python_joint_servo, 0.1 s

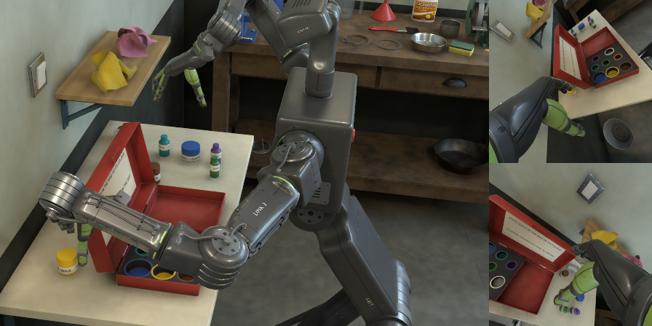R joints 132 26 -90 121 -85 89 -85, 360 -31 1194, 0 0 -100, 100 0 0, 96, tips 15 -12 123, 21 106 124, 4 106 125, -13 107 122, -28 104 102. L joints 76 74 -56 79 117 -94 -64, 439 422 1082, 0 -1 -100, -27 96 -1, 88, tips 15 3 125, 24 -98 126, 6 -101 126, -10 -40 66, -21 -39 60. Torso joints 440. Base. Camera -25 1432 1965, 12 -84 -53, -98 -17 5
right.servo_j([2.305, 0.458, -1.575, 2.118, -1.484, 1.559, -1.482])
right.gripper.move(0.096)
right.move_thumb(0.015, -0.012, 0.123)
right.move_index(0.021, 0.106, 0.124)
right.move_middle(0.004, 0.106, 0.125)
right.move_ring(-0.013, 0.107, 0.122)
right.move_little(-0.028, 0.104, 0.102)
left.servo_j([1.324, 1.288, -0.976, 1.381, 2.041, -1.646, -1.116])
left.gripper.move(0.088)
left.move_thumb(0.015, 0.003, 0.125)
left.move_index(0.024, -0.098, 0.126)
left.move_middle(0.006, -0.101, 0.126)
left.move_ring(-0.010, -0.040, 0.066)
left.move_little(-0.021, -0.039, 0.060)
torso.move(0.440)
base.move(0.000, 0.000, 0.000)

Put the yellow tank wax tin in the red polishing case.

right.servo_j([2.306, 0.458, -1.575, 2.119, -1.483, 1.560, -1.481])
left.servo_j([1.339, 1.151, -0.986, 1.207, 1.973, -1.687, -1.226])
left.gripper.move(0.076)
left.move_thumb(0.015, -0.009, 0.126)
left.move_index(0.024, -0.093, 0.126)
left.move_middle(0.006, -0.094, 0.125)
left.move_ring(-0.010, -0.040, 0.064)
left.move_little(-0.021, -0.039, 0.058)
